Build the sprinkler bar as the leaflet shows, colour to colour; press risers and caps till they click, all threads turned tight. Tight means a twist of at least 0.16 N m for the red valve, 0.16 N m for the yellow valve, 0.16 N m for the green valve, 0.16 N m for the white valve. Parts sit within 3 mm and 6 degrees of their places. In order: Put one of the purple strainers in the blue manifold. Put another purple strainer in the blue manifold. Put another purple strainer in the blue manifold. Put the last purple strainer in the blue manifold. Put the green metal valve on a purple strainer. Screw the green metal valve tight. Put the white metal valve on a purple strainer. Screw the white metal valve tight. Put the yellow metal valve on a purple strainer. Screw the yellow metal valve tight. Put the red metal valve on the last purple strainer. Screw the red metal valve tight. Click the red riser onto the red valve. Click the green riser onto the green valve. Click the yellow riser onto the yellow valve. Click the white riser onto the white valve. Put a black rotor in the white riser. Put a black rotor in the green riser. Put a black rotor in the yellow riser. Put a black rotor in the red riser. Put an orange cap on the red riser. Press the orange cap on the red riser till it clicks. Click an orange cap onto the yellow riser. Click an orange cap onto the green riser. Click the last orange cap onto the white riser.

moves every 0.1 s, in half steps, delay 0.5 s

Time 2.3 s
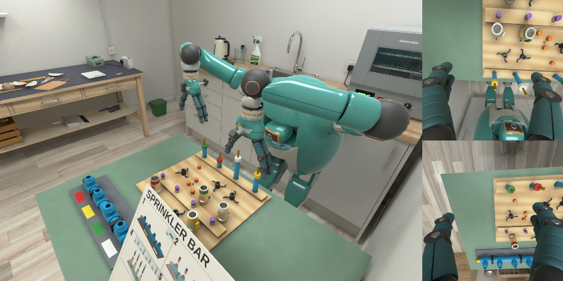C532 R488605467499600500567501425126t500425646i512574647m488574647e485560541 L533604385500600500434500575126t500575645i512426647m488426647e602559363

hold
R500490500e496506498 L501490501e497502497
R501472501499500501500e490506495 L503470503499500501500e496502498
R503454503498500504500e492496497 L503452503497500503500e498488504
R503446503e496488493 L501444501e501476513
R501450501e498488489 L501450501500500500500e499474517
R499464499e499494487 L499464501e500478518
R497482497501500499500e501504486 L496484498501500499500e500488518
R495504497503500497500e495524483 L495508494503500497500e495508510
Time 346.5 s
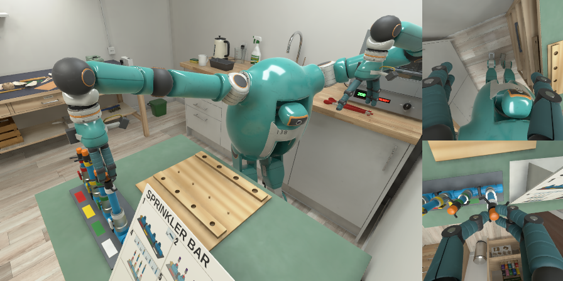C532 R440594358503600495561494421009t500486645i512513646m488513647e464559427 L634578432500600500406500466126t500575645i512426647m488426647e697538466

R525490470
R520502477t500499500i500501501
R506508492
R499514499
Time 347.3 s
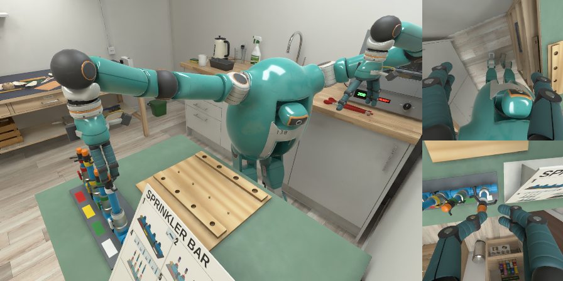C532 R444590353503600495561494421018t500482645i512517646m488517647e469559421 L634578432500600500406500466126t500575645i512426647m488426647e697538465

R493538498t500488506
R491528502t500483507
R490522504t500479508
Rt500476509
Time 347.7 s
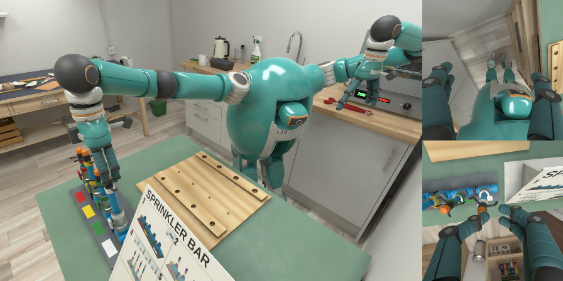C532 R444592354502600495561494421013t500488642i512518647m488517647e467560422 L634578432500600500406500466126t500575645i512426647m488426647e697538466

Rt500473509
R490520504t500470509
R488506505t500468509
R487490506t500467508
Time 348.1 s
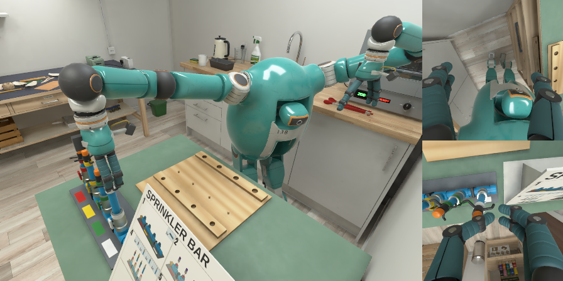C532 R445596353502600494562494421006t500495640i512518647m488517647e466560424 L634578432500600500406500466126t500575645i512426647m488426647e697538466

R485478508t500468506
R481468517t500470504
R471480531t500473503
R467502538t500483502
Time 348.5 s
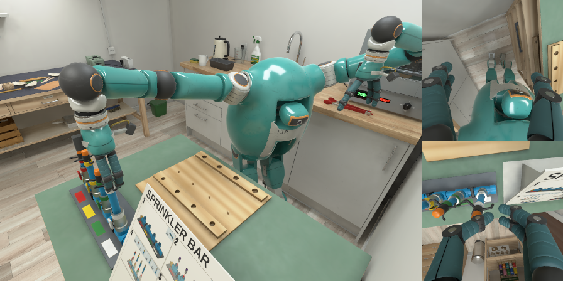C532 R445595353502600494562494422008t500492642i512518647m488517647e466560423 L634578432500600501406500466126t500575645i512426647m488426647e697538466

R482520522t500514498
R497530505t500504498i500495500m500495500
R501526499t500500497i500494500
R499514499t500503497i500494500m500495500
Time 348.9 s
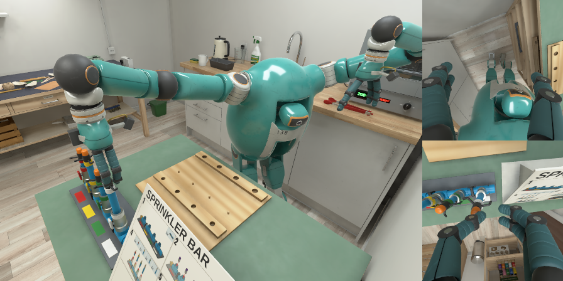C532 R445590352503600494562494422025t500476647i512518647m488518647e468559421 L634578432500600500406500466126t500575645i512426647m488426647e697538466

Rt500514498m500497500
R500502500i500499500
Rt500513500
Rt500512500
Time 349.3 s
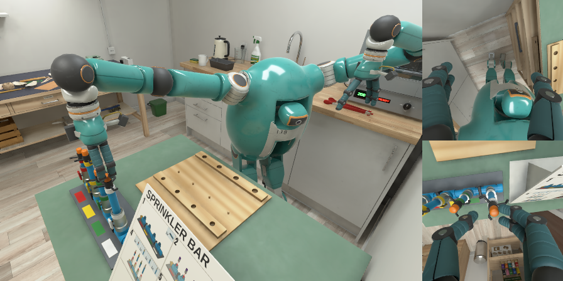C532 R440594358503600495561494421032t500466648i512516647m488516647e464559428 L634578432500600500406500466126t500575645i512426647m488426647e697538466

R500496500t500501499i500495498m500497499
R500492500t500502497i500492497m500494497
Rt500504496i500489496m500491496
R499498501t500506497
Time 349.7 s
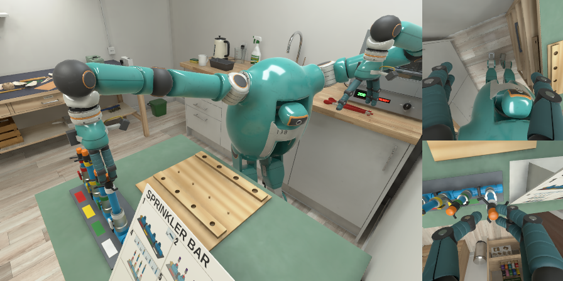C532 R440595358503600495561494421020t500475646i512513647m488512647e464559428 L634578432500600500406500466126t500575645i512426647m488426647e697538466

Rt500506498i500490496m500493498
hold
Rt500506498
Ri500490496
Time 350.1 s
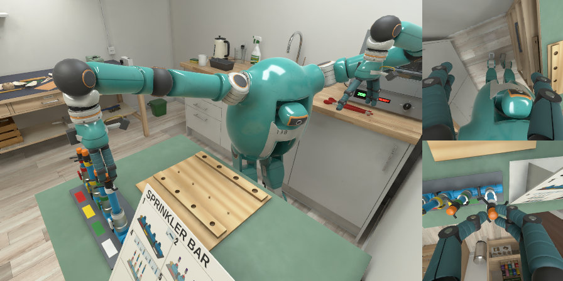C532 R441594357503600495561494421009t500483644i512511647m488508645e464559427 L634578432500600500406500466126t500575645i512426647m488426647e697538466

Rt500504498i500492497m500496498
Rt500501499i500497499m500499499
Rt500499500i500501500m500501500
Rt500498500i500502500m500502500
Rt500498500m500502500
hold
Rt500500502i500498499m500502501
R500506500t500501502
R500512500t500499501i500496499m500499500
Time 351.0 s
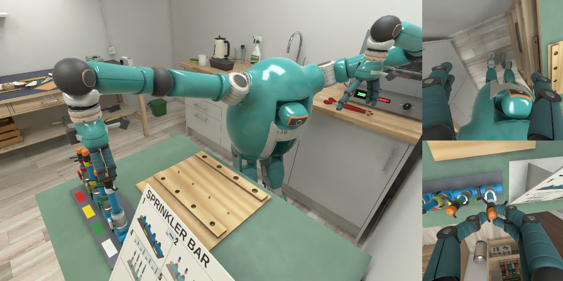C532 R440594357503600495561494421009t500484643i512511647m488508645e464559427 L634578432500600500406500466126t500575645i512426647m488426647e697538466

R500510500t500503498i500493497m500495498
Rt500507496i500490496m500492496
Rt500507497m500493497
Rt500506498i500491497m500494498
R499496501
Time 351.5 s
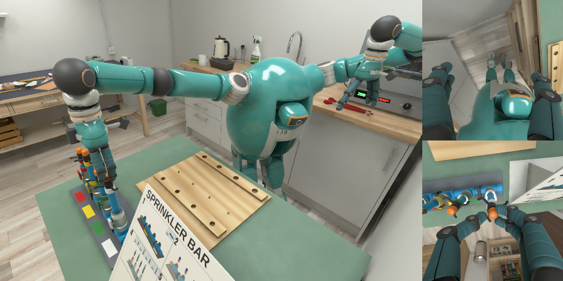C532 R440595358503600495561494421012t500482645i512512647m488511646e464559428 L634578432500600500406500466126t500575645i512426647m488426647e697538466

R499492501
Rt500506498i500491497m500494498
hold
Rt500507498i500490496m500494498
